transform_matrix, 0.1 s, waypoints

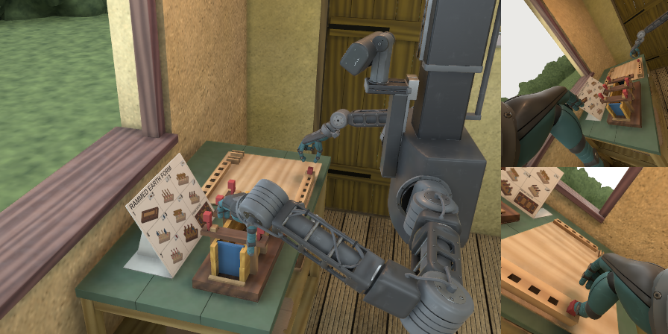R 311 -673 127, 4 0 -100, 98 -18 4, 33, tips 15 23 124, 24 71 125, 7 71 125, -10 40 66. L 470 328 433, 13 -23 -96, -48 84 -26, 96, tips 15 12 123, 21 -106 124, 4 -106 125, -13 -107 122. Base. Camera 339 1294 1104, 10 -88 -46, -99 -12 0
right matrix: 0.184 0.982 0.045 0.311 0.983 -0.184 -0.003 -0.673 0.005 0.044 -0.999 0.127; gripper: 0.033; thumb: 0.015 0.023 0.124; index: 0.024 0.071 0.125; middle: 0.007 0.071 0.125; ring: -0.010 0.040 0.066
left matrix: -0.867 -0.480 0.132 0.470 -0.498 0.837 -0.227 0.328 -0.002 -0.263 -0.965 0.433; gripper: 0.096; thumb: 0.015 0.012 0.123; index: 0.021 -0.106 0.124; middle: 0.004 -0.106 0.125; ring: -0.013 -0.107 0.122
base: 0.000 0.000 0.000

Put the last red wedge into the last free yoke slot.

right matrix: 0.185 0.982 0.045 0.304 0.983 -0.185 -0.006 -0.685 0.002 0.045 -0.999 0.102; gripper: 0.034; index: 0.024 0.072 0.125
left matrix: -0.865 -0.486 0.125 0.470 -0.502 0.836 -0.222 0.328 0.003 -0.254 -0.967 0.433
base: -0.001 0.000 0.000
